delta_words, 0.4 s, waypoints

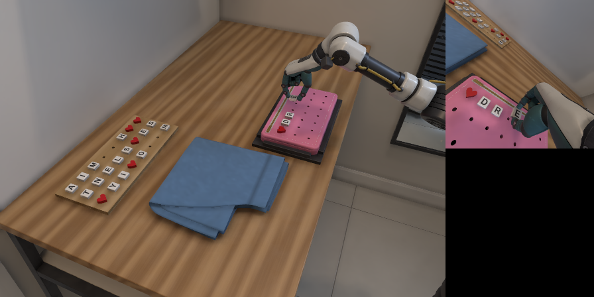R 218 612 962, -1 100 0, -92 -1 40, 10, tips 15 29 124, 15 64 125, 6 45 63, -10 43 56, -22 42 51. Base. Camera 710, 0 65 76, 100 0 0

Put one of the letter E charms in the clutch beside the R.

R right 4 down 28 away 2 tipleft 1 close 10t501508498i501493498m500500500r500499500l500500500 B500500500
